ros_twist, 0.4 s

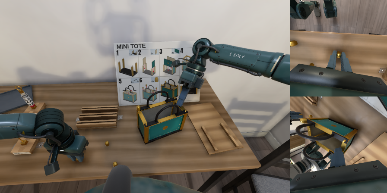R 461 -204 137, -36 38 -85, 59 -61 -52, 0. L 357 195 21, 0 0 -100, 27 96 0, 15. Base. Head -9 43. Camera 111 -12 525, 72 -11 -69, -15 -99 0

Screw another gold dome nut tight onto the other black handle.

right_twist: {linear: {x: 0.000, y: 0.000, z: 0.000}, angular: {x: 0.00, y: 0.00, z: 0.00}}
right_gripper: {position: 0.000}
left_twist: {linear: {x: 0.014, y: -0.107, z: 0.128}, angular: {x: -0.01, y: -0.01, z: 1.02}}
left_gripper: {position: 0.000}
cmd_vel: {linear: {x: 0.000, y: 0.000}, angular: {z: 0.000}}
head: {pan: 0.00, tilt: 0.00}
